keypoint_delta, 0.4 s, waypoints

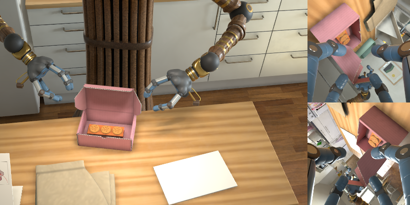R -316 1305 1328, 73 51 -46, 48 10 87, 72, tips 0 -46 179, 45 0 179, 0 45 179, -45 0 179. L 60 1308 1298, -80 50 -33, 33 -10 -94, 72, tips 0 46 178, 46 0 179, 0 -46 179, -46 0 179. Base. Camera 2365, 3 71 70, 100 -5 0

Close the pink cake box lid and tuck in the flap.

R515504521488465471507493485t500494500i507500500m500506500r494500500 L489504523505465471490492485t500506500i506500500m500494500r494500500 B500500500
